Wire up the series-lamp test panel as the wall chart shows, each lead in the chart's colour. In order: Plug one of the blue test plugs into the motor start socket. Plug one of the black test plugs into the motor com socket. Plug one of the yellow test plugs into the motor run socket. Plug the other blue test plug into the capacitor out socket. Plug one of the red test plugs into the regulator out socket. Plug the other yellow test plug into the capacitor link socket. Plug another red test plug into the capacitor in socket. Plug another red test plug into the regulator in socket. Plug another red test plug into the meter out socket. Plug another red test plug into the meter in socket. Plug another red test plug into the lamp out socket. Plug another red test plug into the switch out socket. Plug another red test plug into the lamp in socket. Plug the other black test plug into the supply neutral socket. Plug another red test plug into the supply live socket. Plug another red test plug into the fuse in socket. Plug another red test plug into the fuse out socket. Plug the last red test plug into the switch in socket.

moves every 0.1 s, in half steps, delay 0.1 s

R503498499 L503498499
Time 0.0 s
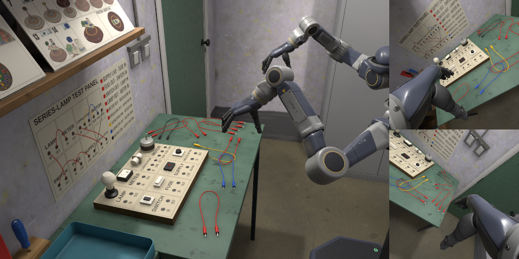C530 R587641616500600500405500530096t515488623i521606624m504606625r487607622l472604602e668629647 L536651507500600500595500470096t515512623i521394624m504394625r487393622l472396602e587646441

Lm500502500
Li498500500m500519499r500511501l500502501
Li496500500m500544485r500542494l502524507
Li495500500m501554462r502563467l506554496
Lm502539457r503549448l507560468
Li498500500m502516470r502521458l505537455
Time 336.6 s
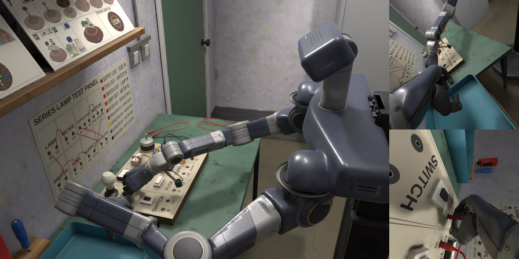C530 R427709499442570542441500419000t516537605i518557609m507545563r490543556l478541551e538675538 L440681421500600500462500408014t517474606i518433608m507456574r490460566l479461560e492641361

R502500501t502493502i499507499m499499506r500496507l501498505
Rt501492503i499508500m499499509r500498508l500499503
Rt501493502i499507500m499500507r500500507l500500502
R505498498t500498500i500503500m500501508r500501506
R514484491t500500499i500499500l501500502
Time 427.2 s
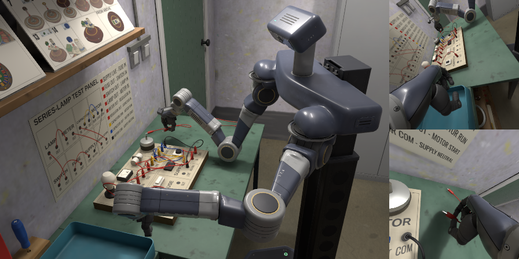C530 R463703599502600502437499578000t518536605i519556607m506545563r490543556l478541551e533704553 L460682424500600500504500400010t518470606i518435608m506456575r490460566l479461559e533639389

R584460428506492491500e528510477
R585462426504492491500e523508475
R572470438504492491500e515506482
R553478452506494491500e508502480
R541482460505494493500e504496452
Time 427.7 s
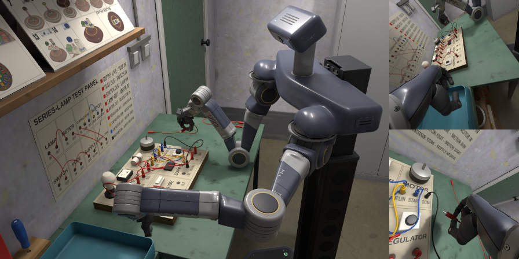C530 R484693581507599508432499573000t518536605i519556607m506545563r490543556l478541551e539707548 L460682423500600500504500400010t518470606i518435608m506456575r490460566l479461559e533639389

R538484463503494493500e505490431
R545482455506492491500e512486419
R553480448508492490500e525484415
R558478441509490488500e535482417
R556478438511486489500e547480424
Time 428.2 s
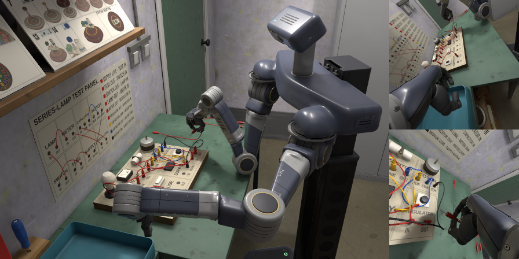C530 R496688568513598515427499569000t518536605i519556607m506545563r490543556l478541551e545703527 L460682423500600500504500400010t518470606i518435608m506456575r490460566l479461559e533639389

R553480437513484488500e558482435
R545484434517484485500e562482447
R534488434519482484500e562486462
R524494434521480485500e558490478
R509502439526476484500e550494487
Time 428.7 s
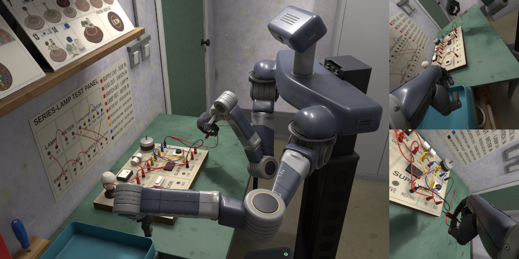C530 R509684551521592532417500556000t518536605i519556607m506545563r490543556l478541551e562700516 L460682423500600500504500400010t518470606i518435608m506456575r490460566l479461559e533639389

R486512447528474483500e542494491
R463522458530472484500e533492492
R444532472531472486500e516498502
R431538484530472490500e497510514
R425542494529474492500e485514522
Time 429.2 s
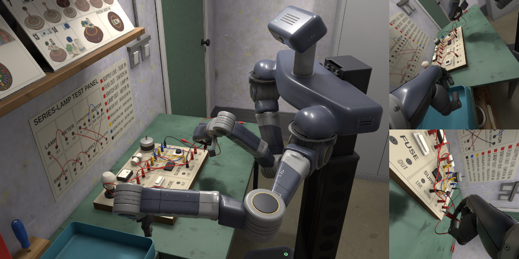C530 R500689540522575562406500534000t518536605i519556607m506545563r490543556l478541551e569700516 L460682423500600500504500400010t518470606i518435608m506456575r490460566l479461559e533639389

R423546500528476494500
R427548499526476495500
R440546494521480495500
R461542485515486500500
R479536481508490501500
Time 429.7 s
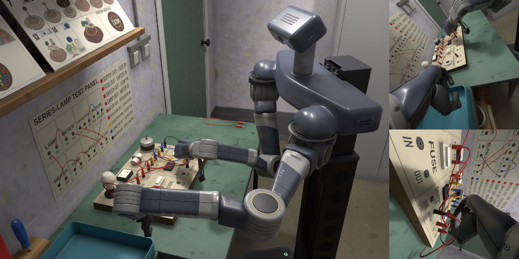C530 R481700538512556582401501514000t518536605i519556607m506545563r490543556l478541551e565703521 L460682423500600500504500400010t518470606i518435608m506456575r490460566l479461559e533639389

R495528485
R501518492
R503508497
hold
hold
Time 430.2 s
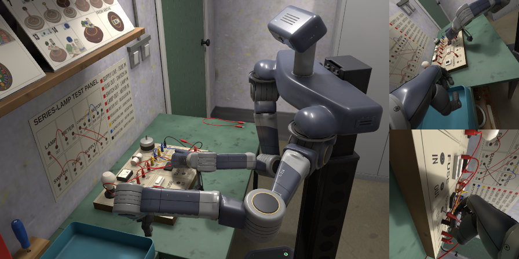C530 R479705536509554583401500511000t517536605i519556607m506545563r490543556l478541551e565704523 L460681424500600500504500400010t518470606i518435608m506456575r490460566l479461559e533639389

R501502498
R501496498
R501492498
R501494496
R500498496
